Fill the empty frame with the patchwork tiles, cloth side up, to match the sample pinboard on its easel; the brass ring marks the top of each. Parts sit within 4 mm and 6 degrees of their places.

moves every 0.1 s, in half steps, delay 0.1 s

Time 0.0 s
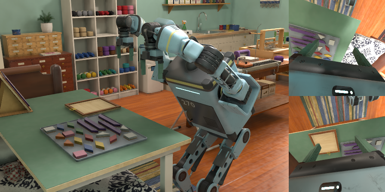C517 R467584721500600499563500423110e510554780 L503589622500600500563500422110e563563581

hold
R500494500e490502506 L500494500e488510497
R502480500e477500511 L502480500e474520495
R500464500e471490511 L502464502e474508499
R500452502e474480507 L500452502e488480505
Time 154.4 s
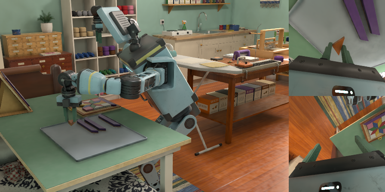C517 R417570825500600499528500404110e472547869 L403645625500600499596500473030e478598608

L497502602502572498500
L497500602500572500500
L495500602500572500500e461496524
L495500602500570500500e455494530
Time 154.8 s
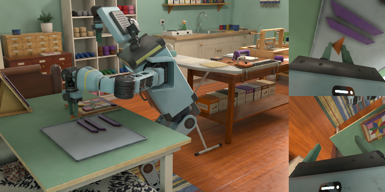C517 R417571825500600499528500404110e472547869 L402645647500600500568500427030e471599612

L495500604502572498500e452498534
L497500602502572498500e452500538
L496500600500572500500e450502542
L495500602500572500500e450500546
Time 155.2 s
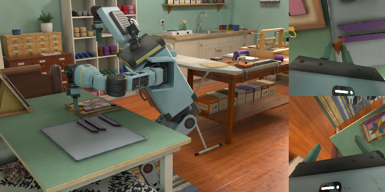C517 R417570825500600499528500404110e472547869 L401644669500600500521500402030e461598619

L497500602500572500500e448500554
L495496602502570500500e451496556
L497502602502570500500e449500564
L497504602500572500500e451500568
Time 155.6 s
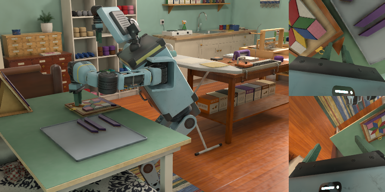C517 R417570826500600499528500404110e472547869 L400644691500600500468500405030e450598630

L496510598500570500500e455504570
L496522590500564500500e463510564
L497528570500550500500
L498522548502534500500
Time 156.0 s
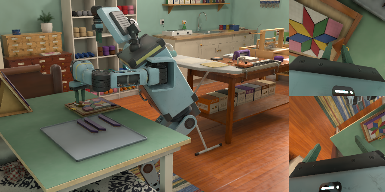C517 R417571826500600499528500404110e472547869 L399648712501600500426500432030e440599645

L499512528502520500500
hold
L500502502
hold
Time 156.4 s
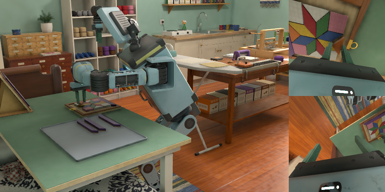C517 R417571826500600499528500404110e472547869 L399650717501600500419501442030e438601650

hold
L500506500
L498514500
L498518500
L500518500
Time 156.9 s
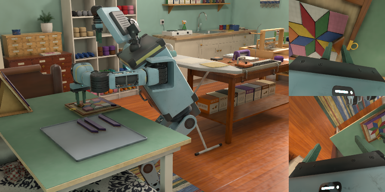C517 R417571826500600499528499404110e472547869 L399652717501600500419501442030e438602650

L506516502
L510512502
L508506502
hold
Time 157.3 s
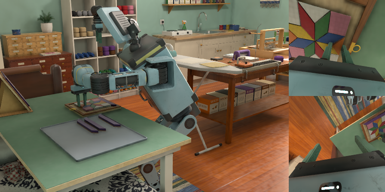C517 R417571826500600499528499404110e472547869 L400655717501600501419501442030e438603650

hold
hold
L500500500500500500509
hold
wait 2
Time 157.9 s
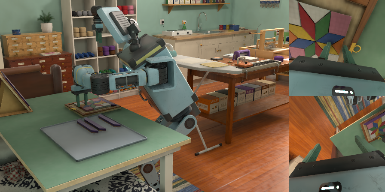C517 R417571826500600499528499404110e472547869 L400655717501600500419501442039e438604650

L500498500
L500484500
L500468496
L507462480
L516464459
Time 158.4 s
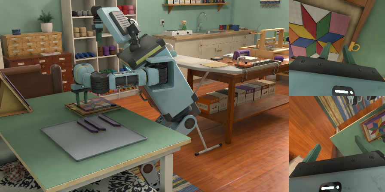C517 R417571826500600499528499404110e472547869 L400652717500600500419501442039e438602649

L527470425e535480434
L539476400e554484410
L543486384e571494399
L545496382500500500500e576502407
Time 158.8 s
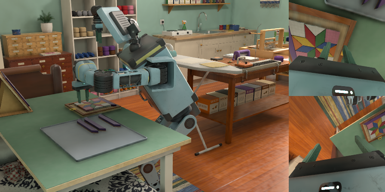C517 R417571826500600499528499404110e472547869 L406645702500600500419500442039e445598636

L545500382e586504410
L545500382e592504418
L545504382e595506428
L543508386e597508438
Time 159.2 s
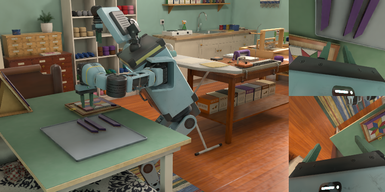C517 R417571826500600499528499404110e472548869 L416645677500600501419500442039e464599616

L541522396e594508450
L534534409
L525532435
L516522459
